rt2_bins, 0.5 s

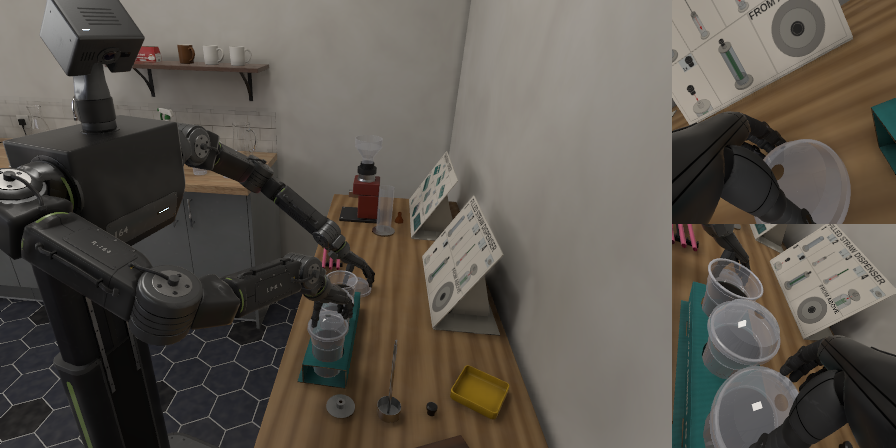R 484 160 166, -6 2 -100, 50 87 -1, 68, tips 12 -3 105, 18 77 106, 4 79 105, -11 72 102, -24 75 91. L 443 509 31, 9 -15 -98, -87 -50 0, 77, tips 12 7 104, 18 -82 105, 3 -84 105, -10 -79 102, -23 -78 91. Base. Camera 786 -600 808, -32 84 -43, 93 37 2

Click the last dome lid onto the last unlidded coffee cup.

0 128 128 164 128 128 128 0 128 121 126 128 138 127 128 136 128 128 142 128 128 137 124 155 111 204 128 128 128 60 128 128 128 128 128 128 128 128 128 128 128 128 128 128 128 128 128 128
